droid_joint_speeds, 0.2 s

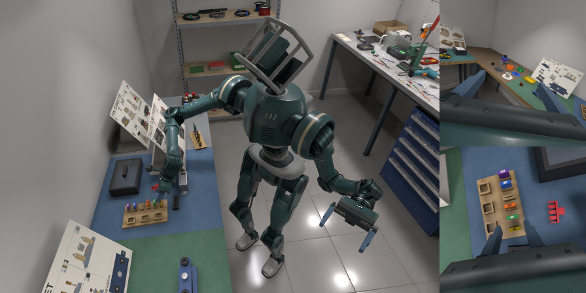R joints 64 39 -80 98 -138 85 92, 534 -209 85, 40 -22 -89, -52 -85 -2, 46. L joints -23 6 78 140 -94 63 -31, 272 482 310, 99 11 -7, 11 -99 5, 110. Torso joints 481. Base. Camera 799 581 1029, -48 -59 -65, -76 65 -4

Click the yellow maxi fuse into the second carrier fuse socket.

[-0.10, -0.08, -0.08, -0.12, -0.13, -0.07, 0.03, 0.58, 0.00, 0.00, 0.00, 0.00, -0.01, 0.00, 0.00, 0.00, 0.000, 0.000, 0.000, 0.00]
